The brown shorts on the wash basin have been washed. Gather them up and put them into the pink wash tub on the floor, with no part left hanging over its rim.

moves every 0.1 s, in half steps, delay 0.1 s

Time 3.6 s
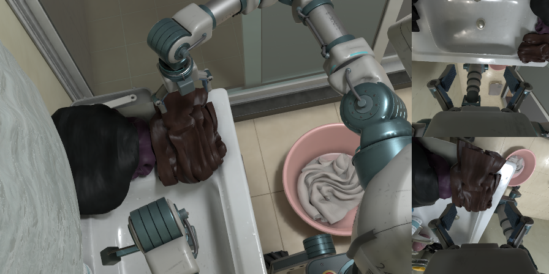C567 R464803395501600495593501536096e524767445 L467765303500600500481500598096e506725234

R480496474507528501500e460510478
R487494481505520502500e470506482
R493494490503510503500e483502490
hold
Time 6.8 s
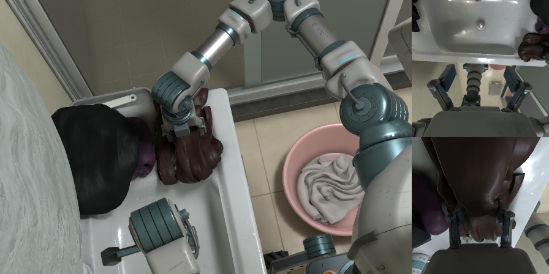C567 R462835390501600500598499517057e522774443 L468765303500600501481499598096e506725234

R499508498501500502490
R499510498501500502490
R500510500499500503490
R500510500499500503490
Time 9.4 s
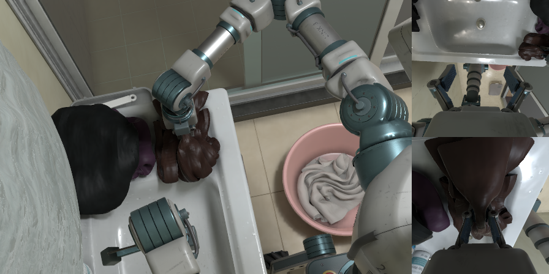C567 R462831390500600500599500517013e522772444 L467765303500600500481499598096e506725234

R503412497
R505402498
R504402498
R504404498e483484492
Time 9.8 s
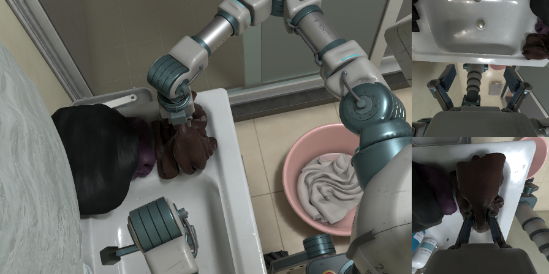C567 R462813390499600500599501517013e521769444 L467765303500600500481500598096e506725234

R506404499e480482489
R512406503e487482495
R519410509e492482497
R526416515
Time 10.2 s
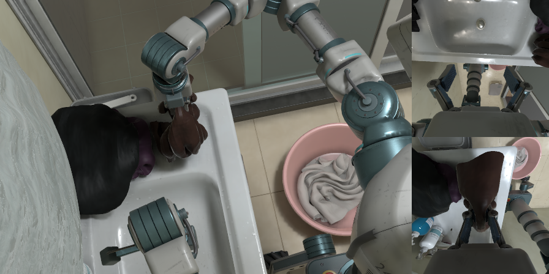C567 R464793391499600500599501517013e519765443 L467765303500600500481500598096e506725234

R531422517e506472504
R527450512e512478508
R513478505499500498500
hold
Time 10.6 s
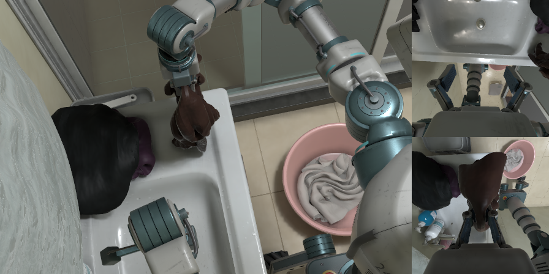C567 R469781394499600500599501517013e521760444 L467765303500600500481500598096e506725234

hold
hold
R503494497
hold
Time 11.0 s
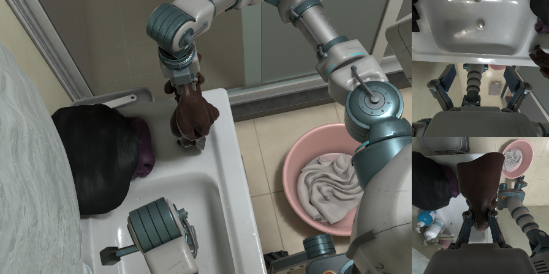C567 R468781394500600500599500517013e521761444 L467765303500600500481500598096e506725234

hold
hold
hold
hold
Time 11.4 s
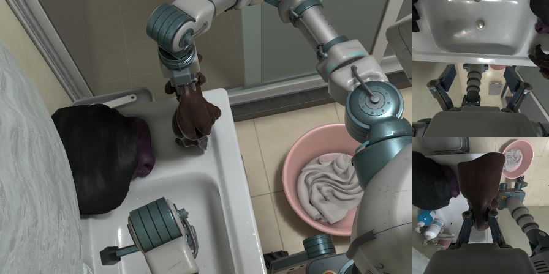C567 R468781394500600500599500517013e521761444 L467765303500600500481500598096e506725234

hold
hold
hold
hold
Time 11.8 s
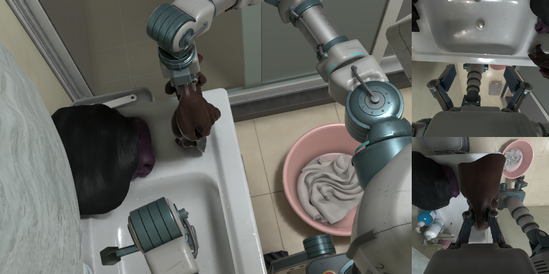C567 R468781394500600500599500517013e521761444 L467765303500600500481500598096e506725234

hold
hold
hold
hold
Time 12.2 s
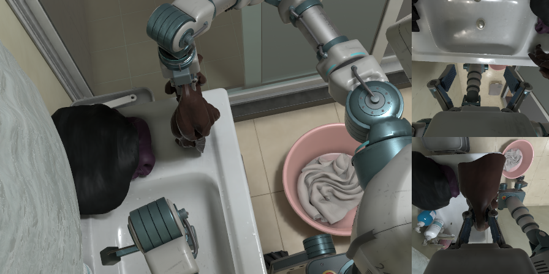C567 R468781394500600500599500517013e521761444 L467765303500600500481500598096e506725234

hold
hold
hold
hold
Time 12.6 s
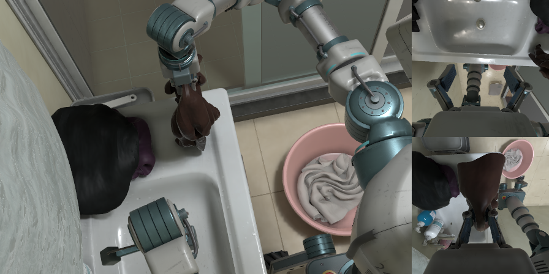C567 R468781394500600500599500517013e521761444 L467765303500600500481500598096e506725234

hold
hold
hold
hold
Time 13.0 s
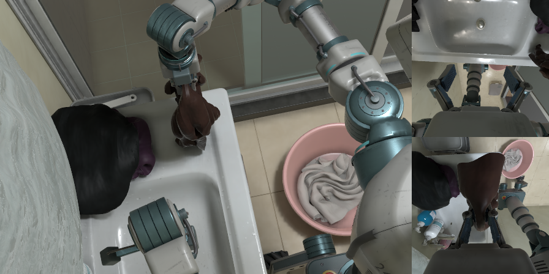C567 R468781394500600500599500517013e521761444 L467765303500600500481500598096e506725234

hold
hold
hold
hold
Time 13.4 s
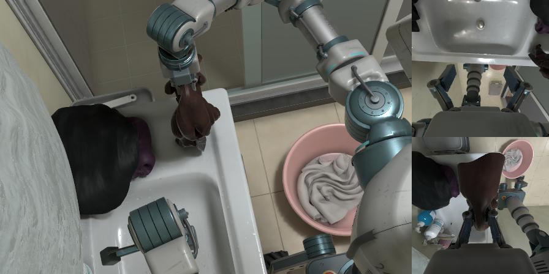C567 R468781394500600500599500517013e521761444 L467765303500600500481500598096e506725234

hold
hold
hold
hold
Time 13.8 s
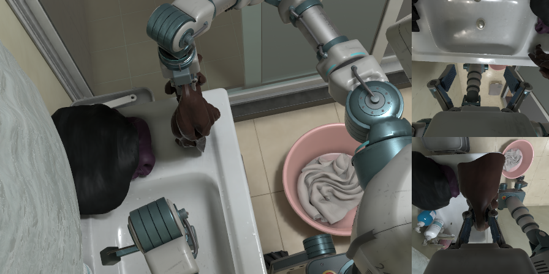C567 R468781394500600500599500517013e521761444 L467765303500600500481500598096e506725234

hold
hold
hold
hold
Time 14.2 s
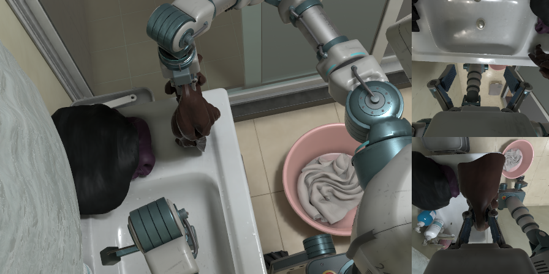C567 R468781394500600500599500517013e521761444 L467765303500600500481500598096e506725234

hold
hold
hold
hold
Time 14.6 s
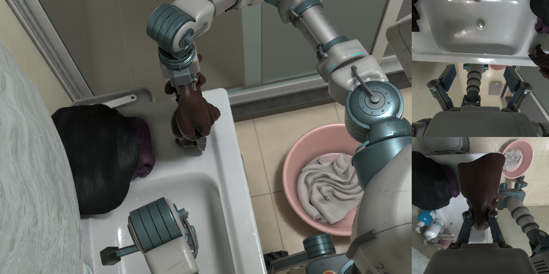C567 R468781394500600500599500517013e521761444 L467765303500600500481500598096e506725234

hold
hold
hold
hold
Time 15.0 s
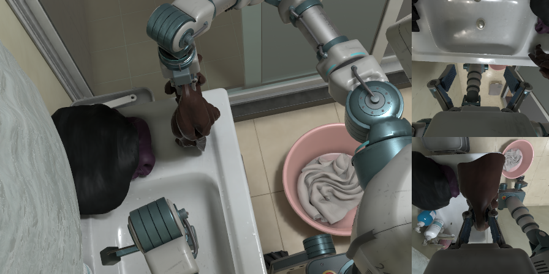C567 R468781394500600500599500517013e521761444 L467765303500600500481500598096e506725234

hold
hold
hold
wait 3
R528494514495500493500
